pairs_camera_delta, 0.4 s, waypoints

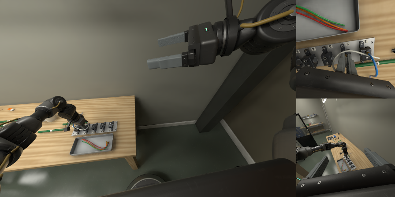R 27 -123 258, -92 0 40, 26 -75 61, 110. L -502 222 768, 0 68 73, -96 -19 18, 7. Base. Head -9 47. Camera 1629, 0 -69 -73

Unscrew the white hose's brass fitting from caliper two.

R: position x=+0 y=+0 z=+0 | L: position x=+0 y=+0 z=+0 rotation rx=+0.0 ry=-39.6 rz=-41.9 grip=-7 | base forward=+0 left=+0 turn_left=+0.0
